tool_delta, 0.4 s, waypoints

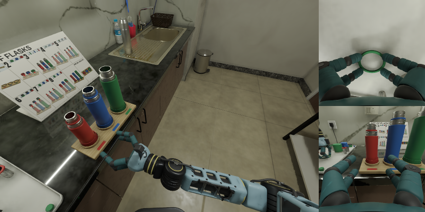R -159 430 205, -91 0 41, 41 0 91, 69, tips 19 -42 131, 19 43 132, -19 42 131, -19 -43 132. L -512 514 9, 0 100 0, -100 0 7, 36, tips 19 26 111, 19 -26 111, -19 -26 111, -19 26 111. Base. Camera 1368, 0 74 68, 100 0 0

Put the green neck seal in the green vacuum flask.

R500500499500500500499t500500500i500500500m500501500r500500500 L499499477500500500485t500498499i500504500m500504499r500497499 B500500500
